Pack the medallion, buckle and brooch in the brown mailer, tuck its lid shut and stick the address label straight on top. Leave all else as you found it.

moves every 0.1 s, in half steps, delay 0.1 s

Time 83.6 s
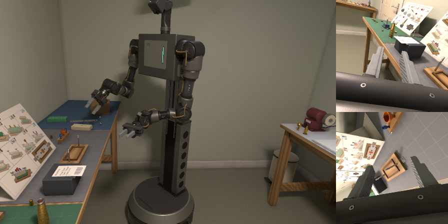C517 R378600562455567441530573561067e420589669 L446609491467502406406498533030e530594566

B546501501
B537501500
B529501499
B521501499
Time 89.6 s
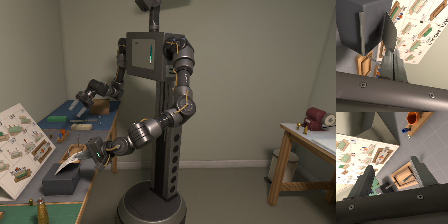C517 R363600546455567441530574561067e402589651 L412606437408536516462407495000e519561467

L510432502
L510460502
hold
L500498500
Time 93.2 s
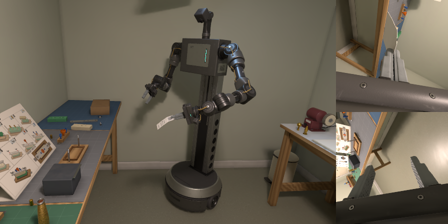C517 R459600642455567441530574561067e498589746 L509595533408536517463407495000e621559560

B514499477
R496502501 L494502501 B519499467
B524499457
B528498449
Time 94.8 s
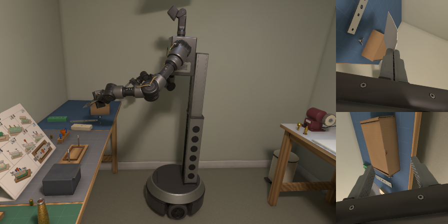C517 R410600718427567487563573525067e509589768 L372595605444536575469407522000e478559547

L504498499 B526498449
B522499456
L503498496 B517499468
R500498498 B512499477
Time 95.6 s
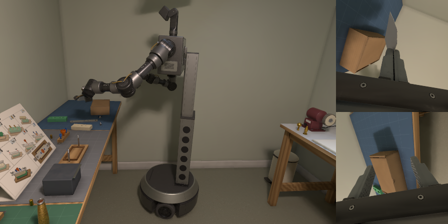C517 R406600739426567500567573513067e513589772 L350595634458536583473407527000e439559562

hold
hold
hold
hold
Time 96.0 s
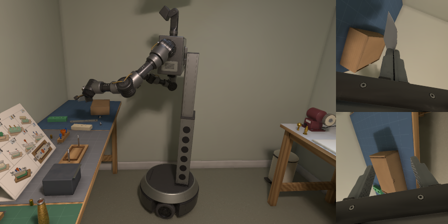C517 R407600740426567500567573513067e514589772 L350595634458536583474407527000e439559562

hold
hold
hold
hold
R474504485500498498491 B500500500
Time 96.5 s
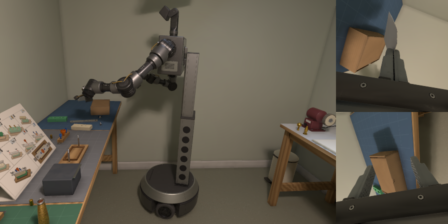C517 R407600740426567500567574513067e514589772 L350595634458536583474407527000e439559562

R445508467500498498477
R412512451501494496500
R392516445503492493475 L497500504
R380518445502488488500 L496494530500496500500
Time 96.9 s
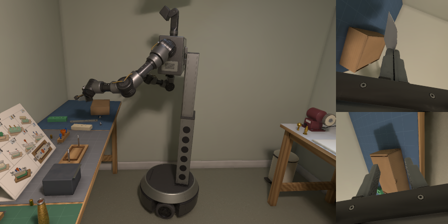C517 R399602735427568499567573514044e505590767 L350595635458536583474407527000e439559562

R377520448505484487483 L496484564498490498500
R379524453503478482500 L497474601497480495500
R380524457504474478485 L498466620495470495500
R380526455503468474500 L502468631493458493500
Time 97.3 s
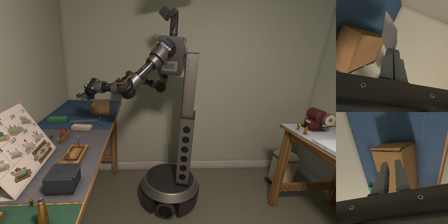C517 R375606725433574494572566523013e483589748 L349592644454538580471408526000e440562566

R383528453503462472500 L507472623493450493500e514558590
R397526450503460474500 L512484608495446493500e520558597
R414522451502460476500 L518496589497448495500e528556601
R433518455500464478500 L522506577499450496500e538558609
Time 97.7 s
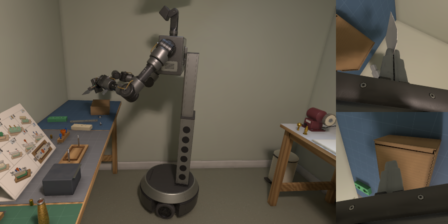C517 R353611716450585483574553541000e456575736 L350587667434543562460411520000e442573582

R454512465499472482500 L526514568498452498500e547554619
R468508474498478487500 L527524564498454498500e537538615
R481506484500486492500 L529532560498456500500e519518614
R489502492499492496500 L533540561500454502500e513506625
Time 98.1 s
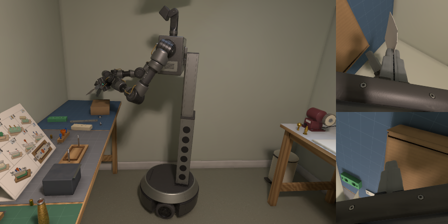C517 R343614709465590474571544556000e437556734 L354589681420545539453412506000e449582603

L532544557500454502500
L533542551497456504500
L529538542497462504500
L521526528497474504500
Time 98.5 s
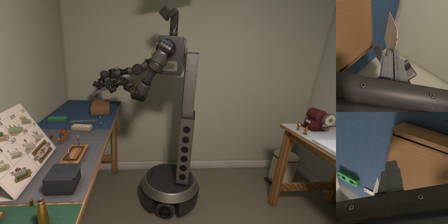C517 R342615708468591473570543558000e434550734 L360597692412545516453412492000e452582626

hold
L500502500498496502500
hold
hold
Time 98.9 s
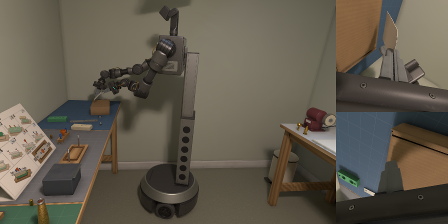C517 R342615708467590473570543558000e434550734 L363600696410544505456411488000e454581637

L498520498
L494540497500502500500
R502500502500502500500 L494552497
L496544497500502500500e504506491
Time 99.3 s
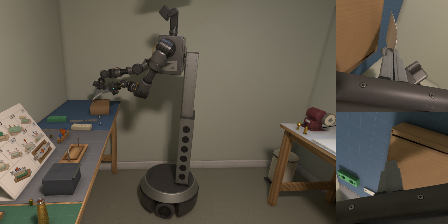C517 R342615708467590473570543558000e434550734 L362603696410544505456411489000e454581637

L506536499
R503500496 L514530503
R506506477 L519530506
R510514455 L519530506e507504497
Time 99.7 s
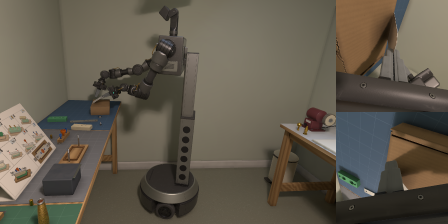C517 R342615708467591473570542557000e434552734 L362611695410544506456411489000e456582636

R513522441 L516530503e499500494
R510528445 L510530500e497500493
R507528461 L506526499e500500498
R504526480 L504522501
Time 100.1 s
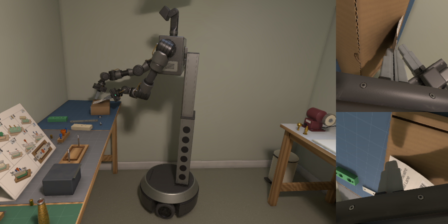C517 R344618699467591473570542557000e435552729 L366616696410544506456411489000e457583636

R503522496500502500500 L502512502
R500520500
R500514500 L502500502500502500500
hold
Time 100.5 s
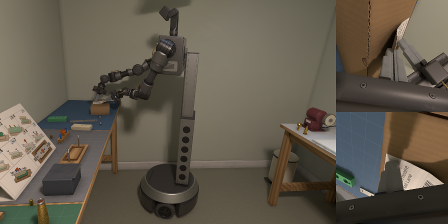C517 R344623696467591473571542557000e434550727 L366619696410544505456411489000e457583636

hold
L498502500500500500500
hold
hold
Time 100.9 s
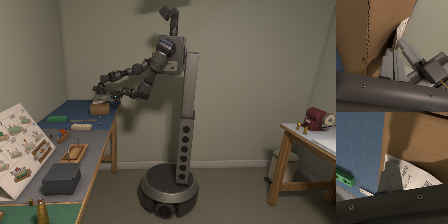C517 R344623696467591473571542557000e434549727 L366619696410543506456411489000e457583636

R500510500
L498500500500500500513
hold
hold
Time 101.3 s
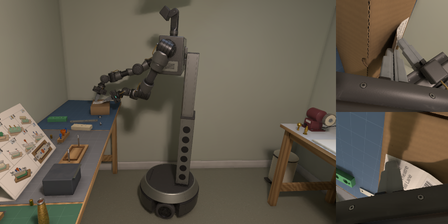C517 R344623696467591473571542557000e434549727 L366619696410543506456411489000e457583636

L498502500
L500500500
L515492505
L535480509500502498504e508506491
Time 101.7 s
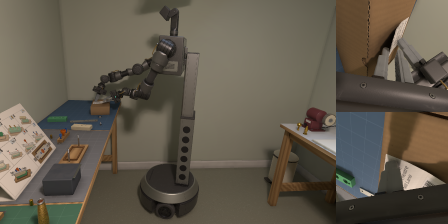C517 R344623696467591473570543557000e434549727 L366619696410543506457411489013e457583636

L549470499e510510479
R500508500 L545466478500500500509e509512465
R500498500 L537462444e507518440
R502486498 L531458412500500500510e513522419
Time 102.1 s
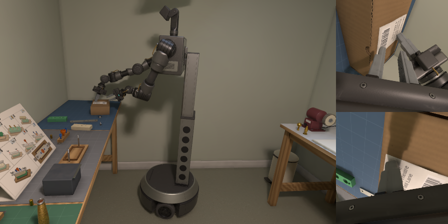C517 R344623696467590473570543557000e433549727 L374614696410544507456411489026e459584633

R518486493 L529454391e537528411
R537492487 L529454387500500500504e563530424
R543510486 L524460403500498502500e569526446
R526518493 L518468426e558518464
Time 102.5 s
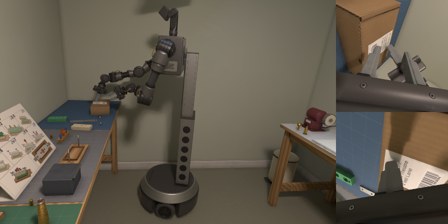C517 R347622695467591473571542557000e439557727 L379606678411545507455411489040e465589617

R506518499 L508482459e536510484
hold
R498498502
R500486502
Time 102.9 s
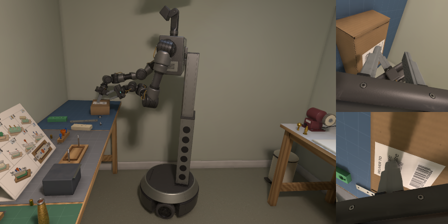C517 R351623694467591473571542557000e442560727 L382602668410544507456411489040e473592612

R514486501
R533492500
R536510501
R522518500
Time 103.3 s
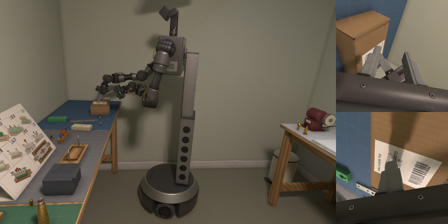C517 R353622694467591473571542557000e445564727 L382602668410544506456411489040e473592613

R508520500
hold
R500498500
R500486500
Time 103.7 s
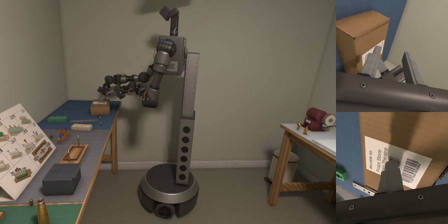C517 R356623694467590473571543557000e448567727 L382602668410543506456411489040e473592613

R514484503
R533492506
R536510505
R522520502
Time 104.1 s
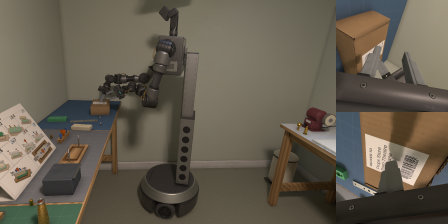C517 R358622695467591473571542557000e451570726 L382602668410544506456411489040e473592613

R506518499
R500512500
R498498500
R500486500
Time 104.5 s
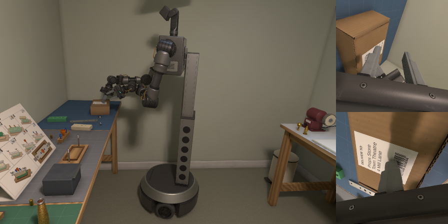C517 R361624695467590473571543557000e453572727 L382602668410543506456411489040e473592613

R513484505
R531492508
R535508507
R522518502
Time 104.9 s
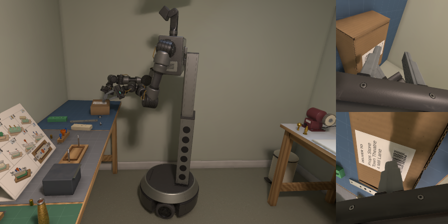C517 R363622696467591473571542557000e456574726 L382602668410544506456411489040e473592613

R506518501
R498514500
R498508500
hold
hold
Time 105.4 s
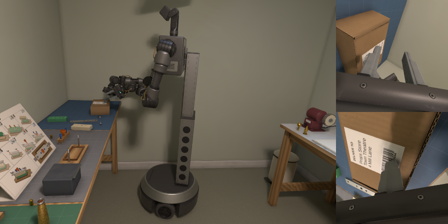C517 R366624696467591473571543557000e459576726 L382602668410543506456411489040e473592613

hold
R500484502e496498501 L498500500
R500464502e494494501
R498462502e488492510
R500480500e481490523
Re477488534
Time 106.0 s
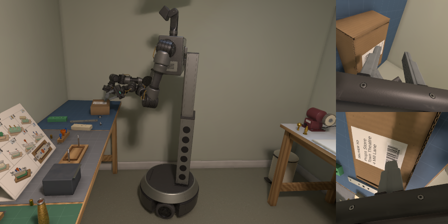C517 R366619696467590473571543557000e458575726 L382602668410544506456411489040e473592613

Re476486538
R501492504500500500514e478486532
R509466516e488492510
R516442525e495494485
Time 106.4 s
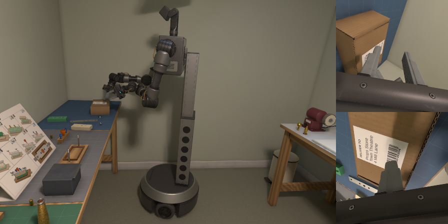C517 R366619696467591474571542557000e454573733 L382602668410544506456411489040e473592613

R514450521e491490492
Re480484519
Re471478543
Re472476550
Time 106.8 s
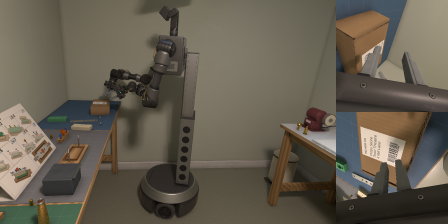C517 R369610700466590474570543557014e451571736 L382602668410543506456411489040e473592613

Re472474550
Re472472550
R502498500e472472550
Re474468550
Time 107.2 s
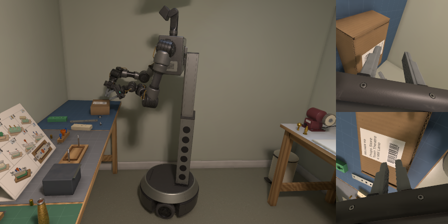C517 R368611700467591474571542557014e447567743 L382602668410544506456411489040e473592613

Re474464550
Re475462548
Re473460544
Re474458540
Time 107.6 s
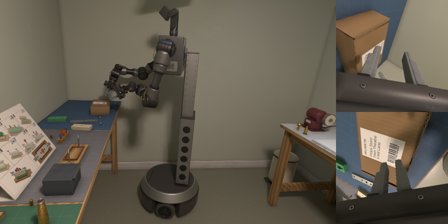C517 R368610700467591474571542557014e442561752 L382602668410544506456411489040e473592613

Re475454538
R505490507500498500518e478456539
R516458525e487462548
R525432541498500500526e497472550
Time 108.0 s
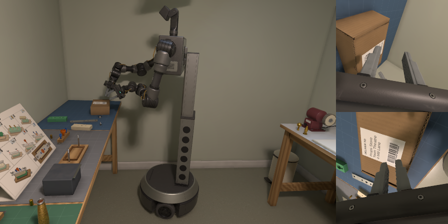C517 R369610700467591474571542557014e437553760 L382602668410544506456411489040e473592613

R524428543e504490535
R518448532e508506512
R509476516e505510497
Re503506494
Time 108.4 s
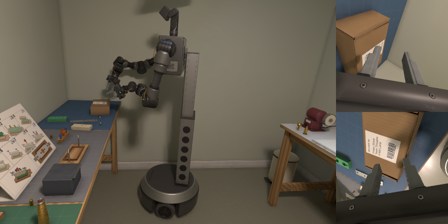C517 R373598707467590473571543556040e438550767 L382602668410544506456411489040e473592613

R500500500
hold
hold
hold
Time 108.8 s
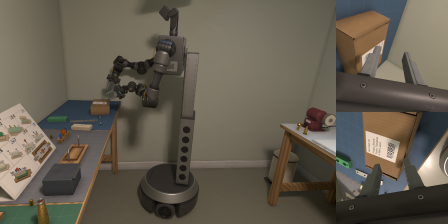C517 R373598708467590473571543557040e438551766 L382602668410544506456411489040e473592613

hold
hold
hold
hold
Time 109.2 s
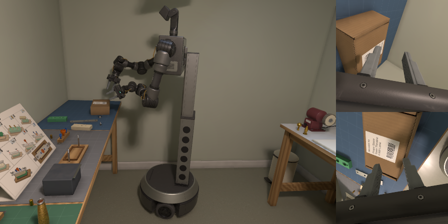C517 R373598708467590473571543557040e438551766 L382602668410544506456411489040e473592613

R500500500
hold
hold
hold
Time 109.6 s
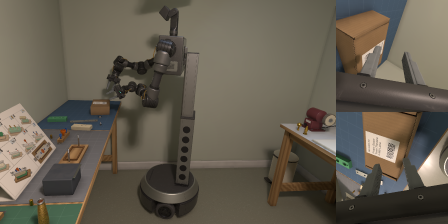C517 R373598708467590473571543557040e438551766 L382602668410544506456411489040e473592613

hold
hold
hold
hold
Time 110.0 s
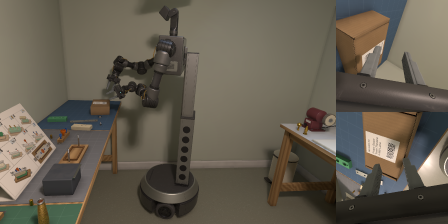C517 R373598708467590473571543557040e438551766 L382602668410544506456411489040e473592613

done
